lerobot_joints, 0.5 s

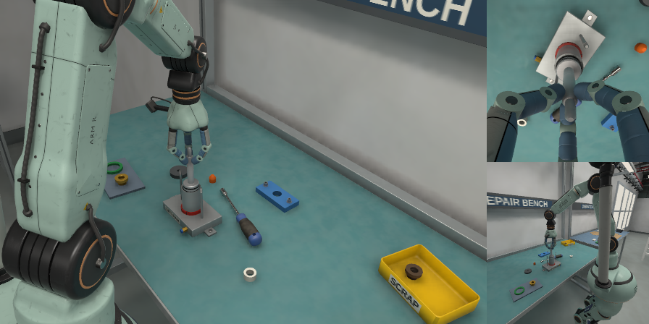R joints -29 6 116 -5 51 34, 341 192 1040, 0 0 -100, 100 -4 0, 11, tips 0 -12 146, 13 8 146, -11 7 146. Torso joints 278. Base. Camera -145 -513 1591, 57 61 -55, 74 -67 3
{"j1.pos": -29.3, "j2.pos": 6.2, "j3.pos": 116.1, "j4.pos": -4.7, "j5.pos": 51.2, "j6.pos": 34.4, "grip.pos": 8, "thumb_x.pos": 0.0, "thumb_y.pos": -12.0, "thumb_z.pos": 146.2, "index_x.pos": 13.0, "index_y.pos": 8.0, "index_z.pos": 146.3, "middle_x.pos": -11.4, "middle_y.pos": 6.6, "middle_z.pos": 146.2, "t1.pos": 277.5, "forward.pos": 0.0, "left.pos": 0.0, "turn_left.pos": 0.0}

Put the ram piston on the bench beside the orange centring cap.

{"j1.pos": -28.4, "j2.pos": 7.1, "j3.pos": 107.1, "j4.pos": -4.1, "j5.pos": 59.3, "j6.pos": 32.6, "grip.pos": 0, "thumb_x.pos": 0.0, "thumb_y.pos": -2.0, "thumb_z.pos": 141.2, "index_x.pos": -1.0, "index_y.pos": -1.0, "index_z.pos": 138.3, "middle_x.pos": 0.6, "middle_y.pos": -0.3, "middle_z.pos": 139.2, "t1.pos": 277.6, "forward.pos": 0.0, "left.pos": 0.0, "turn_left.pos": 0.0}
